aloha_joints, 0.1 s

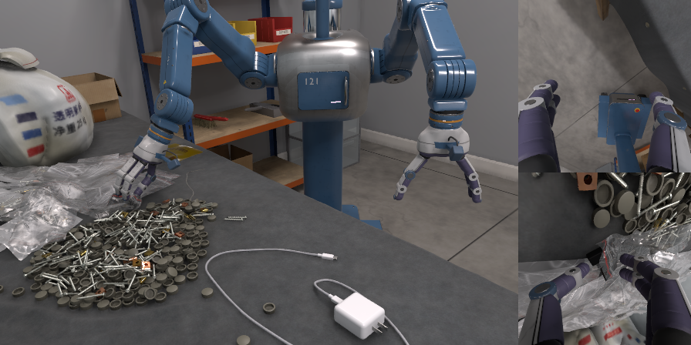R joints 142 26 99 -83 -40 62, 602 -472 30, 30 -50 -82, 90 -14 42, 43, tips 0 -31 145, 12 30 147, -12 29 147. L joints 129 0 64 0 -64 90, 659 225 54, 0 0 -100, 0 -100 0, 126, tips 0 75 145, 12 -74 147, -12 -74 147. Torso joints 504. Camera 1449 -13 450, -91 -15 -40, -13 99 -7
[2.254, 0.000, 1.114, -0.001, -1.124, 1.572, 1.00, 0.000, 0.075, 0.145, 0.012, -0.074, 0.147, -0.012, -0.074, 0.147, 2.486, 0.446, 1.723, -1.450, -0.702, 1.077, 0.34, 0.000, -0.031, 0.145, 0.012, 0.030, 0.147, -0.012, 0.029, 0.147, 0.504]

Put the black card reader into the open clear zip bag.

[2.253, 0.000, 1.114, -0.001, -1.123, 1.572, 1.00, 0.000, 0.075, 0.145, 0.012, -0.074, 0.147, -0.012, -0.074, 0.147, 2.555, 0.543, 1.869, -1.838, -0.687, 1.448, 0.36, 0.000, -0.031, 0.145, 0.012, 0.030, 0.147, -0.012, 0.030, 0.147, 0.504]
